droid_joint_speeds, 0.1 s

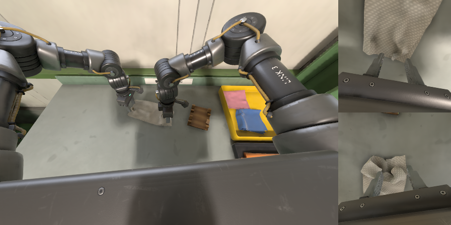R joints 96 1 -113 104 -66 1 104, 437 -27 59, 0 0 -100, -100 4 0, 56. L joints 99 20 -123 96 -59 5 -122, 532 187 48, 0 0 -100, -96 29 0, 50. Torso joints 723. Base. Head -5 58. Camera 119 -6 605, 53 -5 -85, -9 -100 0

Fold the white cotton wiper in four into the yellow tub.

[-0.08, -0.13, -0.02, -0.14, 0.01, -0.03, 0.01, 0.49, -0.08, 0.00, -0.02, -0.06, 0.04, -0.04, -0.01, 0.55, 0.000, 0.000, 0.000, 0.00, 0.00, 0.00]
